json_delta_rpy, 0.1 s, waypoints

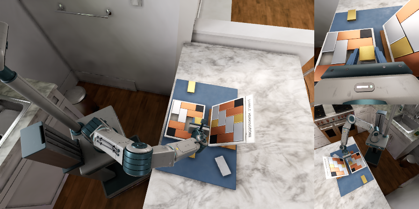R 612 -170 64, 54 62 -57, 75 -66 0, 48. Base. Camera 242 -425 988, 19 45 -87, 89 -46 -4

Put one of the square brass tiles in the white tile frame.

{"arm": {"position": {"x": 0.0, "y": 0.0, "z": -6.0}, "rotation": {"roll": -0.2, "pitch": -0.1, "yaw": -0.4}, "grip": 0.34}, "base": {"forward": 0.1, "left": 0.0, "turn_left": 0.0}}
